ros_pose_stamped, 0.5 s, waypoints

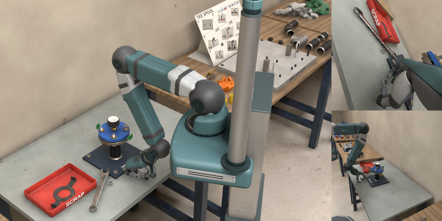R 342 -123 2, -2 -25 -97, 100 -9 0, 17, tips 17 24 106, 17 70 108, 6 43 74. Base. Camera -112 1333 1333, 19 -81 -55, -97 -23 0
pose: {position: {x: 0.3419, y: -0.1227, z: 0.0022}, orientation: {x: 0.733, y: 0.669, z: -0.093, w: 0.084}}
gripper: {position: 0.0174}
thumb: {thumb_x: 0.0169, thumb_y: 0.0241, thumb_z: 0.1065}
index: {index_x: 0.0170, index_y: 0.0696, index_z: 0.1077}
middle: {middle_x: 0.0063, middle_y: 0.0435, middle_z: 0.0742}
base: {forward: 0.0000, left: 0.0000, turn_left: 0.000}

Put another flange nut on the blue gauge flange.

pose: {position: {x: 0.3416, y: -0.1225, z: -0.0024}, orientation: {x: 0.733, y: 0.668, z: -0.094, w: 0.084}}
gripper: {position: 0.0099}
thumb: {thumb_x: 0.0179, thumb_y: 0.0291, thumb_z: 0.1065}
index: {index_x: 0.0180, index_y: 0.0646, index_z: 0.1077}
middle: {middle_x: 0.0063, middle_y: 0.0434, middle_z: 0.0740}
